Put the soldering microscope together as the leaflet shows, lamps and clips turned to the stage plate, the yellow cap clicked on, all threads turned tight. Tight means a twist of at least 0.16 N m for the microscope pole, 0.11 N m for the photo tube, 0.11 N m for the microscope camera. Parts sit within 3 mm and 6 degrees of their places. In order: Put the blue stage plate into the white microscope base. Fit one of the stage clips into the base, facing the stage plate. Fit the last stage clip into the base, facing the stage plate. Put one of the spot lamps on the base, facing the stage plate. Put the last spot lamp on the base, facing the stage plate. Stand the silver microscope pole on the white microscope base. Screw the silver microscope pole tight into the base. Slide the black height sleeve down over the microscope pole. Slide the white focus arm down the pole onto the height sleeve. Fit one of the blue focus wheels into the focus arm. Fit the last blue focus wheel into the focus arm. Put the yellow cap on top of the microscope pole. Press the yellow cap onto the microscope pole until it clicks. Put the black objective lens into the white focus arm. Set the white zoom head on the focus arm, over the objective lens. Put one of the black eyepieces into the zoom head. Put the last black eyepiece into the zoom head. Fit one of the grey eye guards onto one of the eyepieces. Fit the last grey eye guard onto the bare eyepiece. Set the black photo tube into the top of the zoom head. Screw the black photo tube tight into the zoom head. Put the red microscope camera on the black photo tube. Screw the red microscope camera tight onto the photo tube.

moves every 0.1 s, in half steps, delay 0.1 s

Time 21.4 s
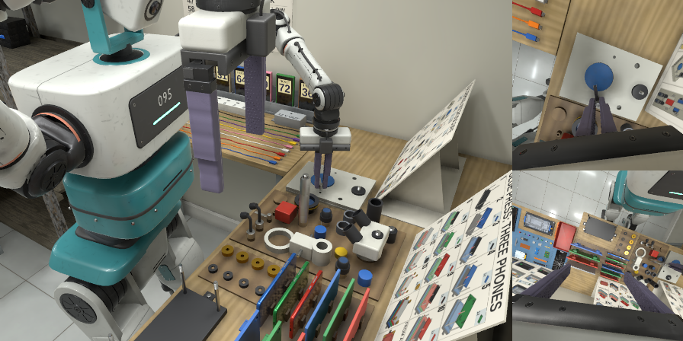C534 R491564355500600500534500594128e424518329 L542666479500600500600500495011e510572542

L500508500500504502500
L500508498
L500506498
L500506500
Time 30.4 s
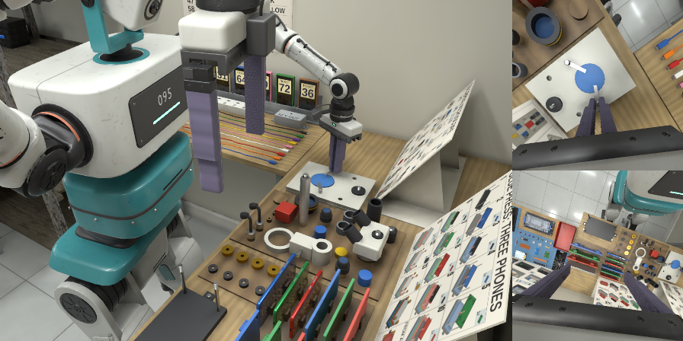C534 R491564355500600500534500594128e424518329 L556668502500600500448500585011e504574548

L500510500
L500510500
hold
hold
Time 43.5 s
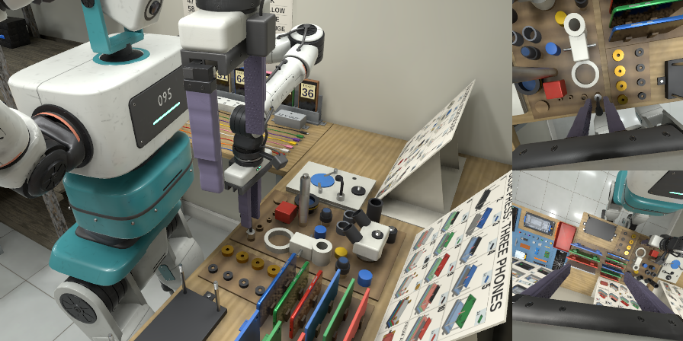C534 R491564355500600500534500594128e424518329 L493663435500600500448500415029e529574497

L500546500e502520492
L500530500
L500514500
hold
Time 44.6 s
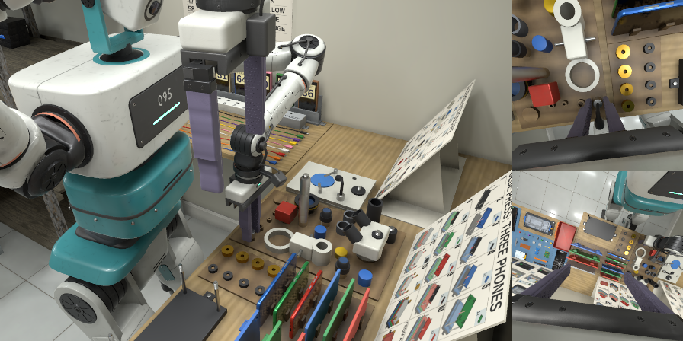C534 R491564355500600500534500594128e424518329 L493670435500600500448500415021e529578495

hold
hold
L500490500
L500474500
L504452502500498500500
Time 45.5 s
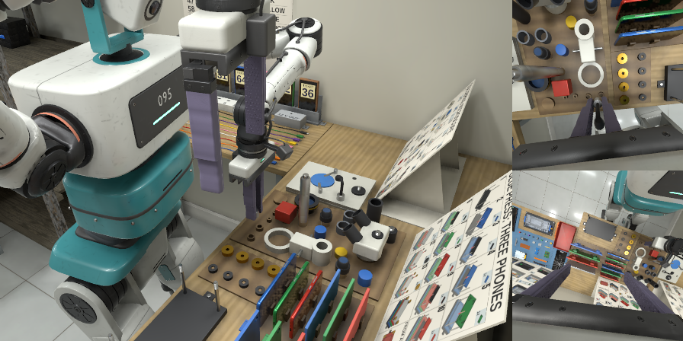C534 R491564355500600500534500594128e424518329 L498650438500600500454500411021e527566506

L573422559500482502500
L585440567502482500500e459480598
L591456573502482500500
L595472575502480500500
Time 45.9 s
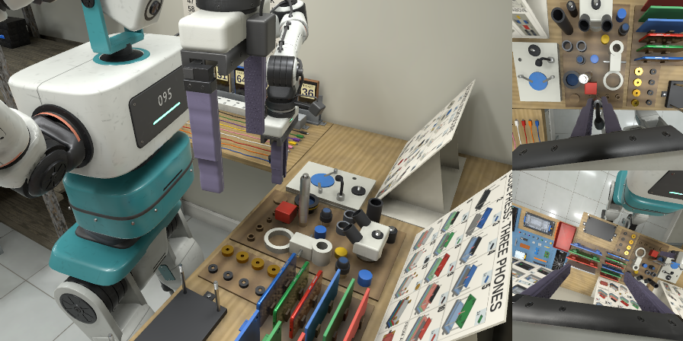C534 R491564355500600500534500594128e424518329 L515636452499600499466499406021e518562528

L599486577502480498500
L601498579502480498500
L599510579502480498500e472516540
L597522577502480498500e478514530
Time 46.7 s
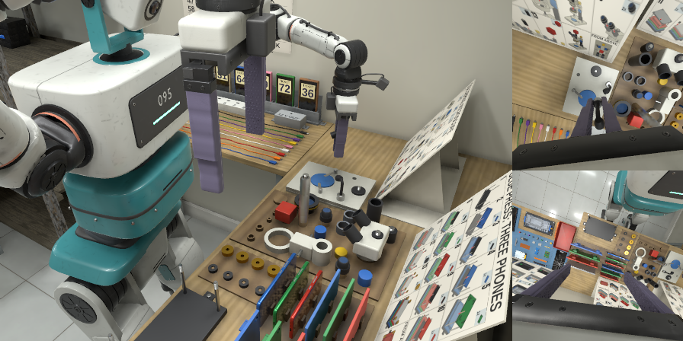C534 R491564355500600500534500594128e424518329 L557643485499600500495500400021e509570542

L573576555502484498500
L556578541502488496500
L536574526500490496500
L520562512500494498500
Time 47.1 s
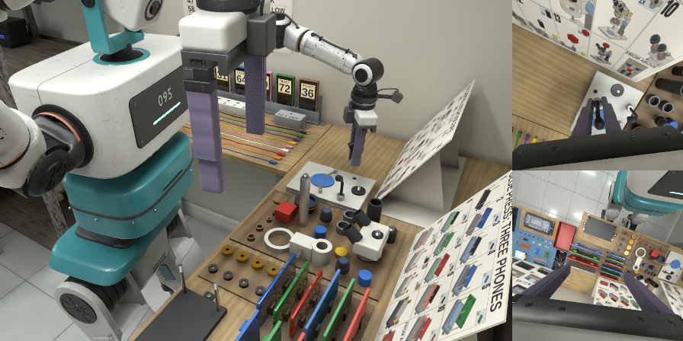C534 R492564355500600500534500594128e424518329 L569659495499600500506500400021e512575540

L508546504
L502526498
L500510498
hold
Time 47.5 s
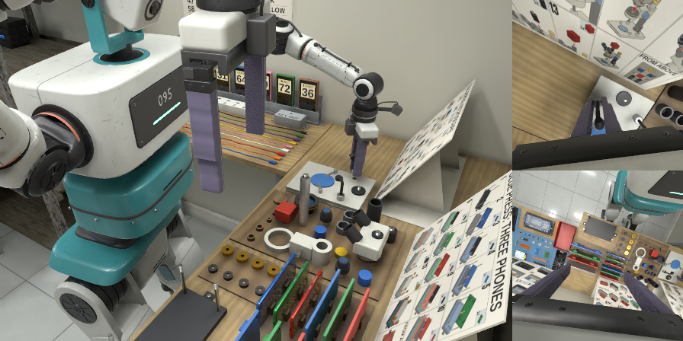C534 R491564355500600500534500594128e424518329 L570666495500600500507500400021e513577539

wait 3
L498502498
L500506498
L500510498500502500500
L500508500
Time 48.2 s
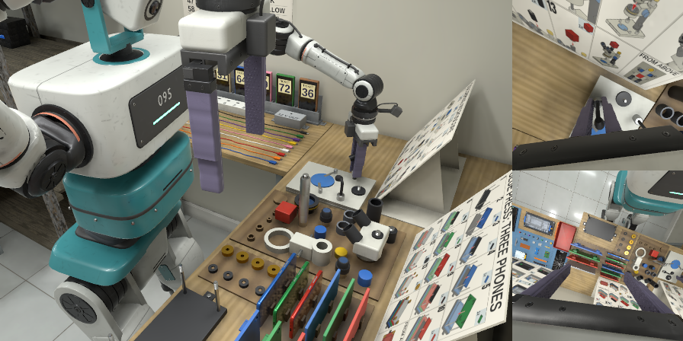C534 R491564355500600500534500594128e424518329 L570667495500600500506500400021e513577538

L500506500
L500506500
L500506500
L500506500
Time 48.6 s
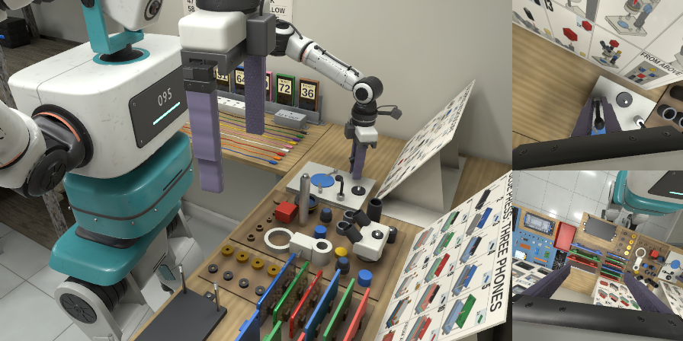C534 R491564355500600500534500594128e424518329 L570668495500600500506500400021e513578538

L500506500
L500508500
L500508500
hold
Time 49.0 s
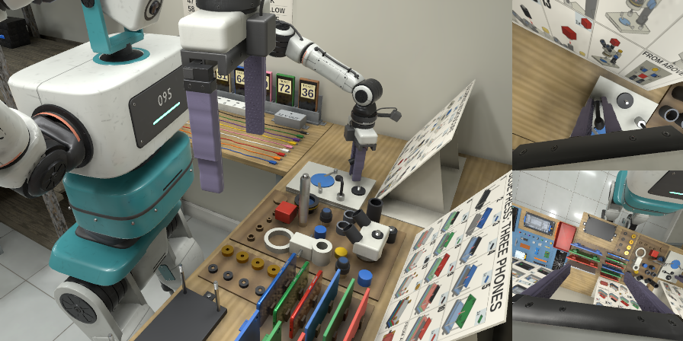C534 R491564355500600500534500594128e424518329 L570670495500600500506500400021e513579538

hold
L500502500500500500517
hold
hold
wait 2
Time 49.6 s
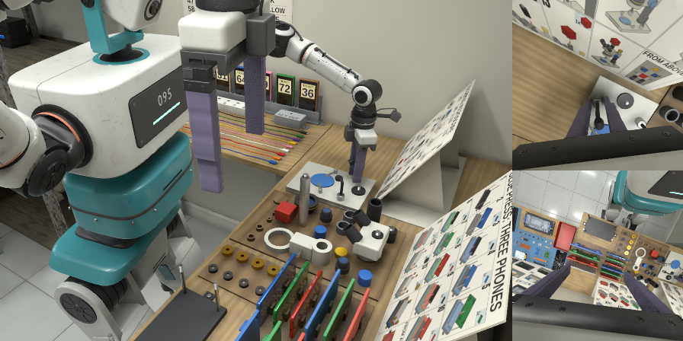C534 R491564355500600500534500594128e424518329 L570670495500600500506500400038e513579538

hold
L500494500
L500480500
L500458500
L500436500e490474510
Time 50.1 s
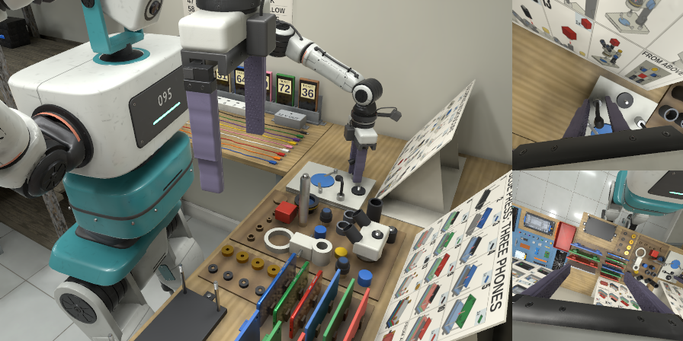C534 R491564355500600500534500594128e424518329 L570667495500600500506500400038e513577539

L494420494500486500500e490468510
L484408482500456500500e490470510
L470408468500430500500e492470506
L457418453500418502500e496470500
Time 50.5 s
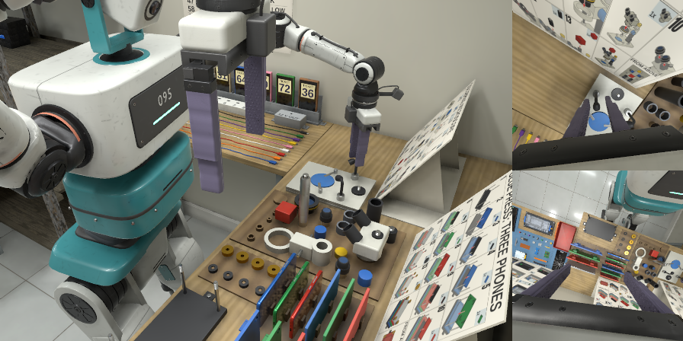C534 R491564355500600500534500594128e424518329 L568649492501600500527500404038e510570541

L447432443500412502500e500476496
L445442437500410502500e504474490
L443452437500410502500
L441456437500410502500
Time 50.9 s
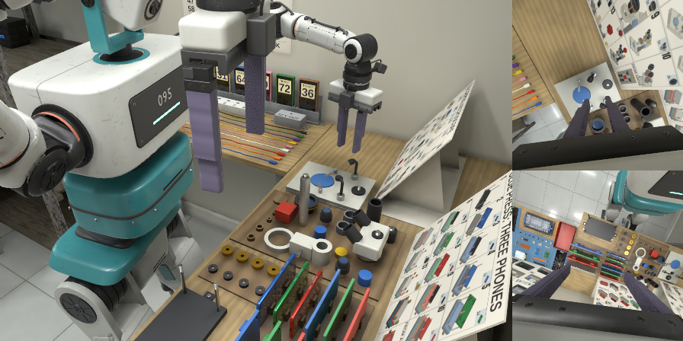C534 R491564355500600500534500594128e424518329 L556635480501600500580499440038e511565539

L441462435500410502500
L441466433500410502500
L437470431500412502500e516468468
L435472429498412500500e516462462
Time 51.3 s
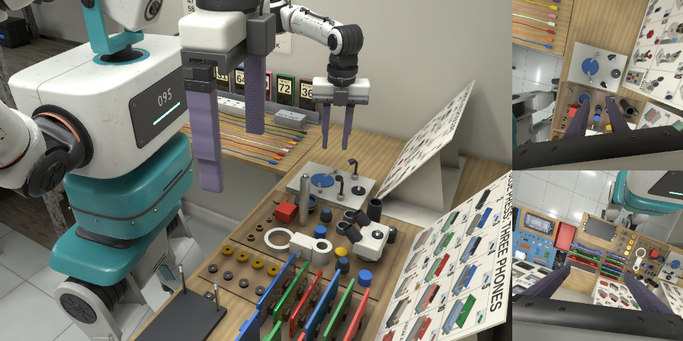C534 R491564355500600500534500594128e424518329 L543627466500600500600500503038e514559533

L437480431498418500500e516466458
L441490435500428502500e517472454
L451506447500442502500e516480460
L468524464498456502500
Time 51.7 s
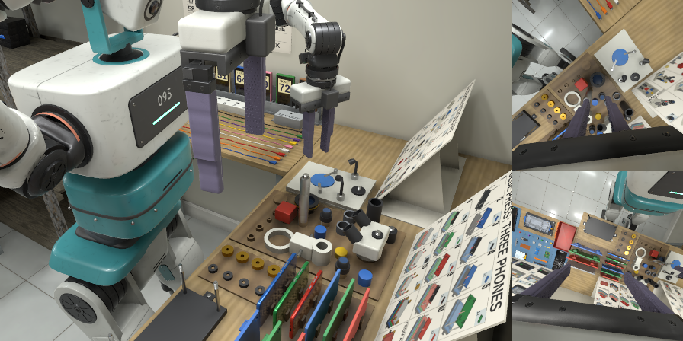C534 R491564355500600500534500594128e424518329 L530623451501600501583499556038e517553524

L482534480498472502500
L494534492
L500522498
L500510500500500500500
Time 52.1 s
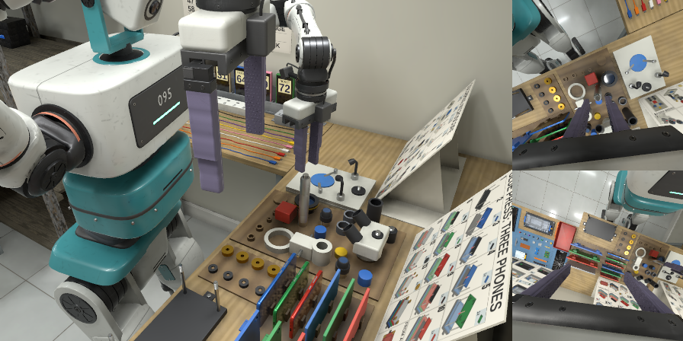C534 R491564355500600500534500594128e424518329 L527630447500600500572500569038e519555522

hold
L500500500
hold
hold
L500516502
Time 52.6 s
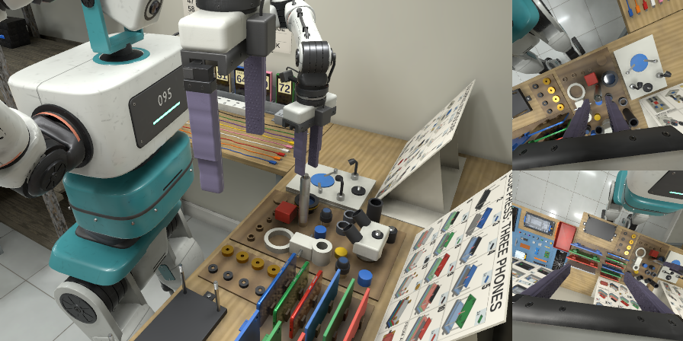C534 R491564355500600500534500594128e424518329 L527630448500600500572500569038e519555522

L500536504
L498554502
L500562500
L500552500
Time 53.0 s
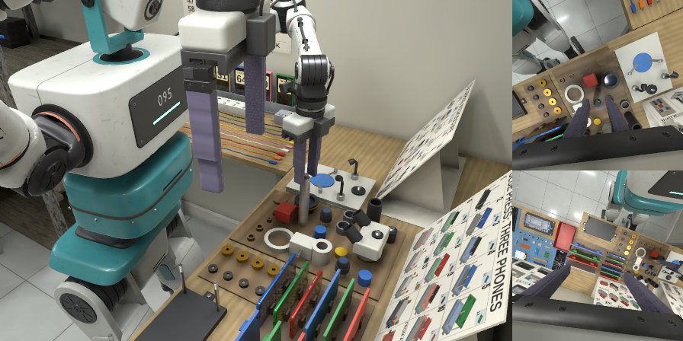C534 R491564355500600500534500594128e424518329 L526641448500600500572500569038e521559521

L500536500e504510498
L500518500e502504500
L500506500e500500502
hold
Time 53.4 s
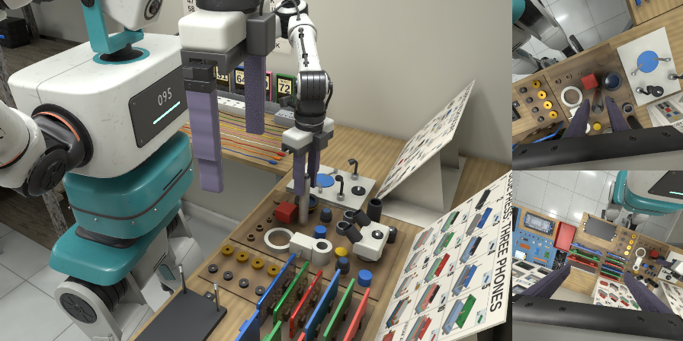C534 R491564355500600500534500594128e424518329 L527646448500600500572500569038e521561521

hold
hold
L500500500500500500474
hold
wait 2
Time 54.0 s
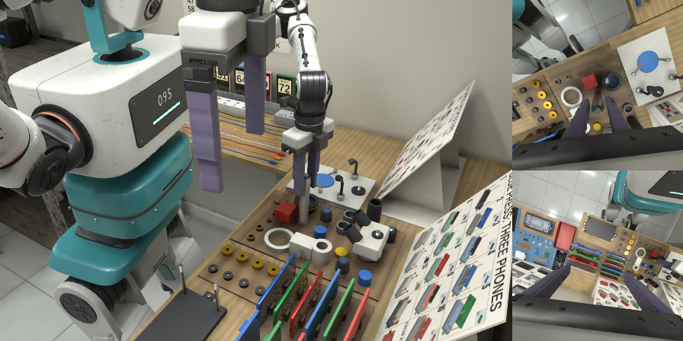C534 R491564355500600500534500594128e424518329 L527646448500600500572500569025e521561521

hold
hold
L500490500500498500500
L500474500500494500500
L506448504498480500500
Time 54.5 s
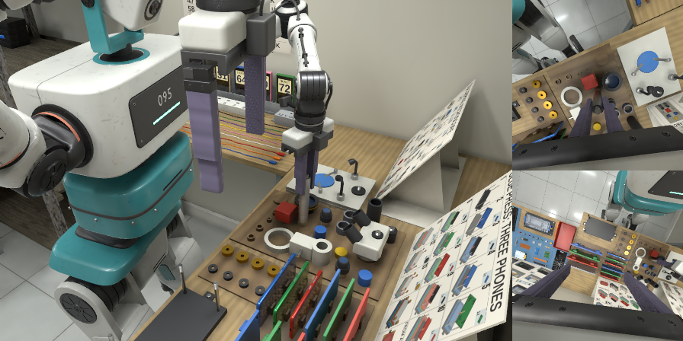C534 R492564355500600500534500594128e424518329 L526645448500600500571500570025e521560521

L518420512500460498500
L536406524500438498500e476460522
L556406537500418500500e472462528
L573418553500408500500
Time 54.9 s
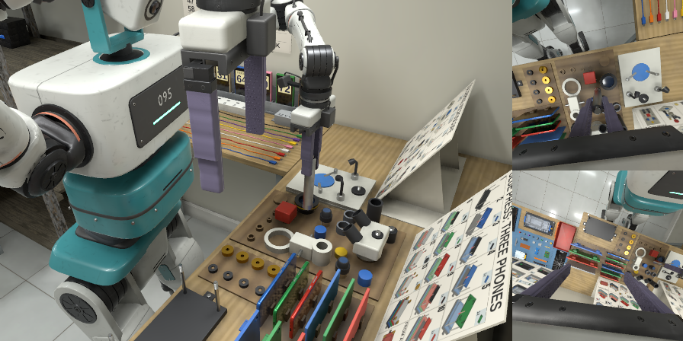C534 R491564355500600500534500594128e424518329 L532628452500600500542500591025e516553526

L585438561500404500500
L591466567500404498500
L595494569502404498500e492502514
L593522567502406498500e498508508
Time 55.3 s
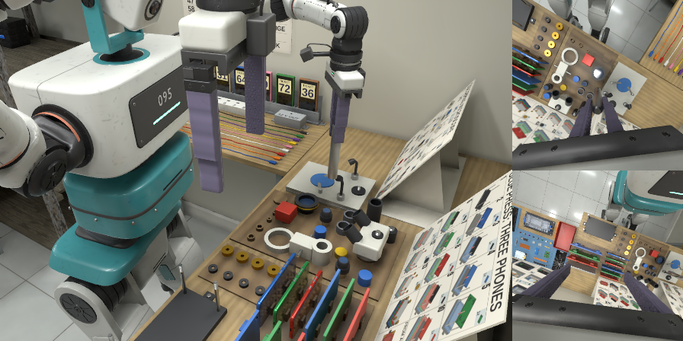C534 R491564355500600500534500594128e424518329 L550617465500600500471500596025e513553531

L587546563500412498500e506518502
L569564549500426498500e508522500
L544568533502442498500
L524558516502462498500
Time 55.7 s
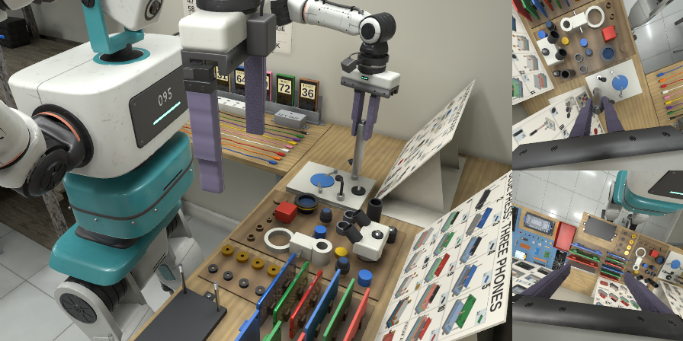C534 R492564355500600500534500594128e424518329 L567628478500600500421500561025e515557531

L508542504500484500500
L502524500
L500510500
hold
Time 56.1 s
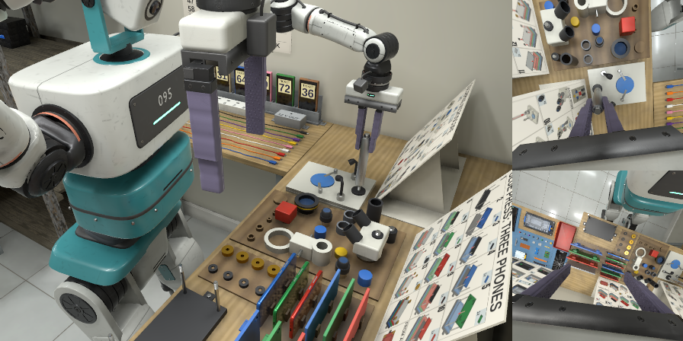C534 R492564355500600500534500594128e424518329 L569636479500600500414500551025e516560531

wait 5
L498496500
hold
hold
hold
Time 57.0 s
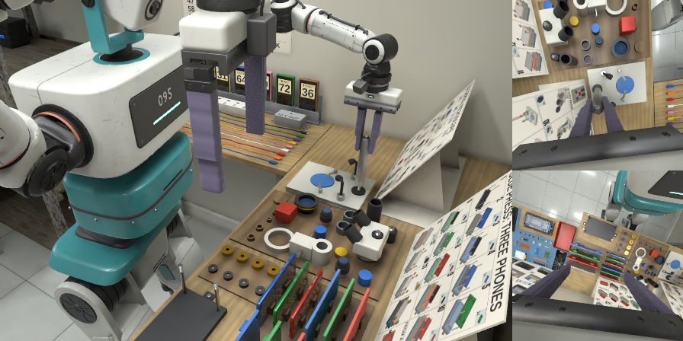C534 R492564355500600500534500594128e424518329 L569637479500600500414500552025e516560531

L500498498
L498502498
L498506498
L500506500
L500504500
L500502500
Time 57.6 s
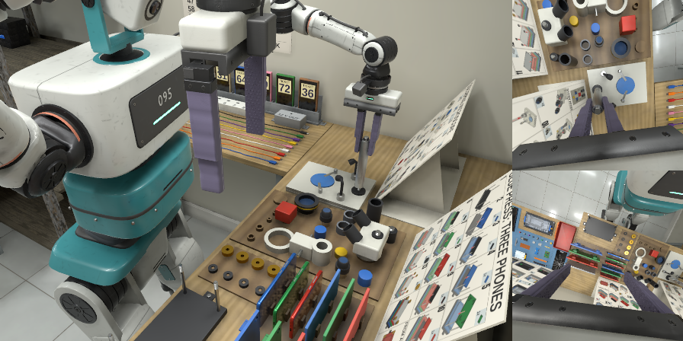C534 R492564355500600500534500594128e424518329 L569638479500600500414500552025e516560531

L500502500
L498502500
L498502500
L500504500
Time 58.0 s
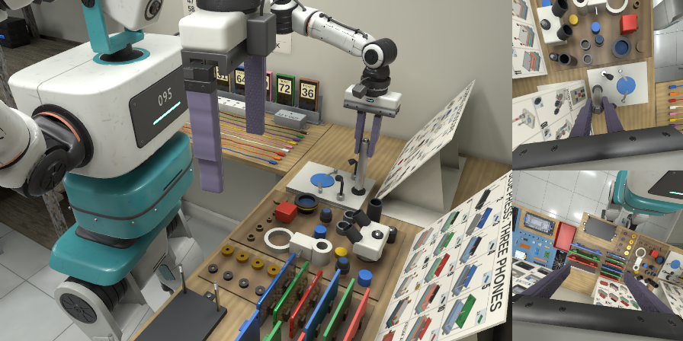C534 R492564355500600500534500594128e424518329 L569639479500600500414500552025e516561531

L500504500
hold
hold
L498500500500548500500
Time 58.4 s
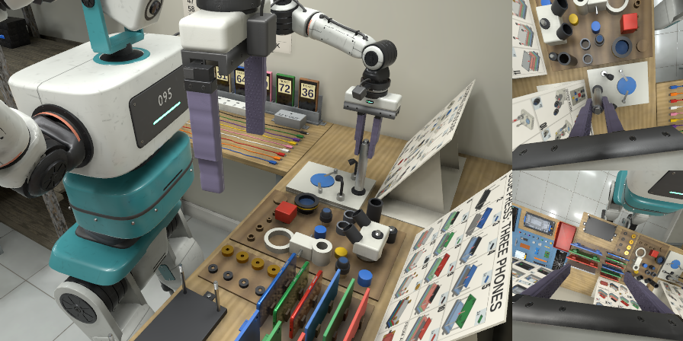C534 R492564355500600500534500594128e424518329 L569640479500600500414500552025e516561531

L498500500500596500500e500504502
L498500500500614500500
L498500500500614500500e500506502
L498500500500616500500
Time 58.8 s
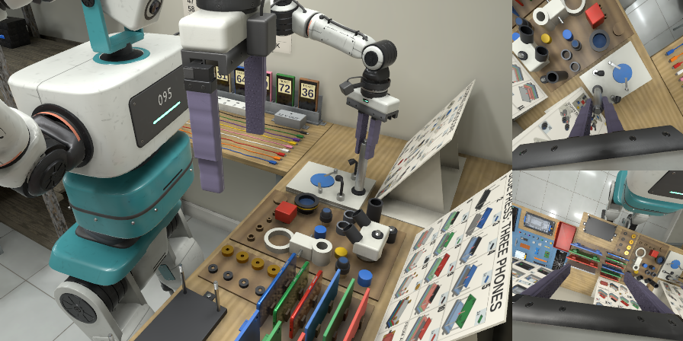C534 R492564355500600500534500594128e424518329 L569640479500600500465500594025e516562531

L498500500500616500500e500506502
L498500500500616500500
L498500500500616500500e500504502
L498500500500616500500
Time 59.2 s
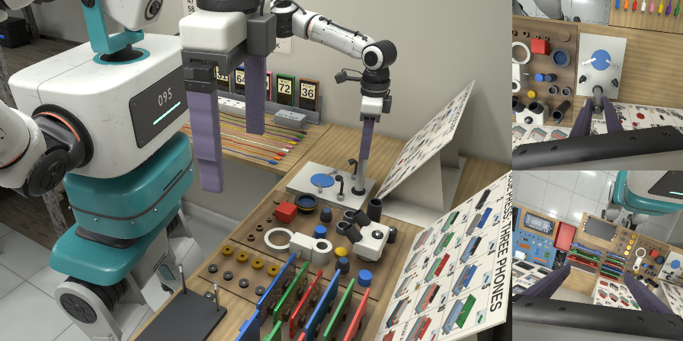C534 R492564355500600500534500594128e424518329 L569640479500600500549500587025e516564531

L498500498500616500500e500502500
L498500498500616502500
L498500498500616502500
L498500500498616502500e500506502
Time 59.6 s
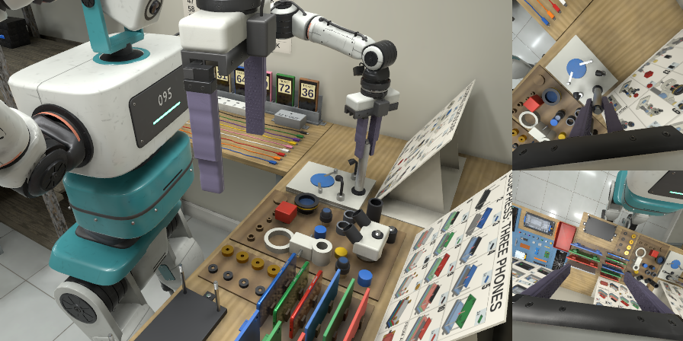C534 R491564355500600500534500594128e424518329 L569640479500600500598500519025e517565532

L498500500500616502500
L496500498500616502500e500502500
L498500500500616502500
L498500500500616502500
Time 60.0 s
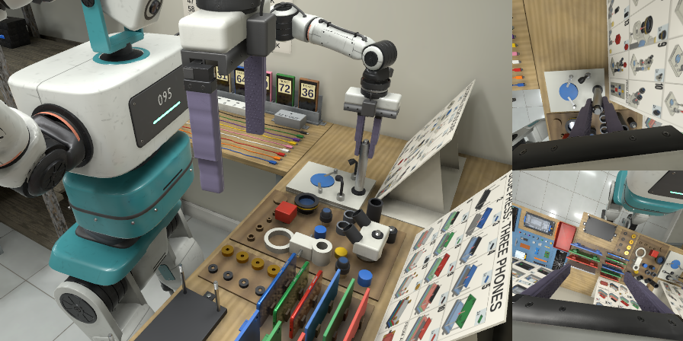C534 R492564355500600500534500594128e424518329 L569640479500600500578500438025e517566532

L496500500500616502500e500502500
L496500500500616502500
L496500500500616502500
L496500500500616502500e500502500
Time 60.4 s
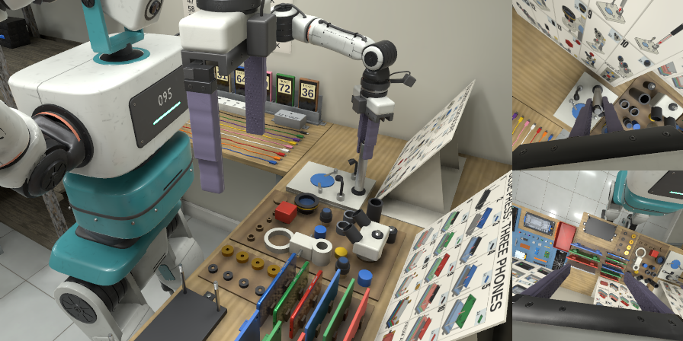C534 R492564355500600500534500594128e424518329 L569640479500600500503500400025e517567532

L498500500500608502500
L498498500500568502500
hold
hold
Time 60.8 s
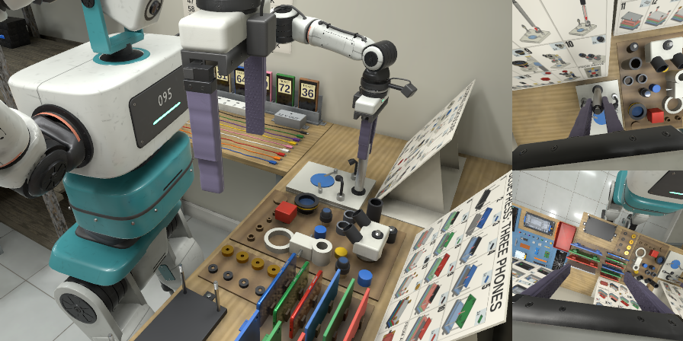C534 R492564355500600500534500594128e424518329 L569640479500600500444500417025e517567532

hold
L496502500500500500510
hold
hold
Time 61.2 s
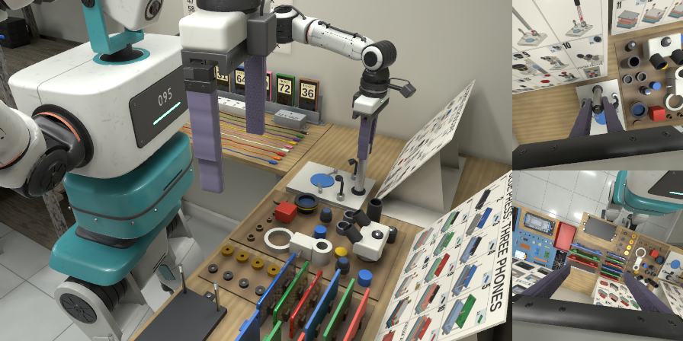C534 R492564355500600500534500594128e424518329 L569640479500600500444500417026e517568532

hold
hold
L502500500
L502498500500476500500
L500498500500432500500e502492496
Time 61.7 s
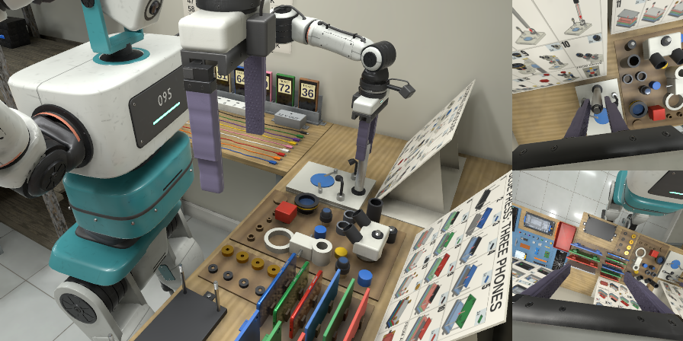C534 R491564355500600500534500594128e424518329 L569641479500600500445500416035e517568532

L500500500500402500500
L500500500500392500500
L500502500500390500500e500494498
L500500500500390500500
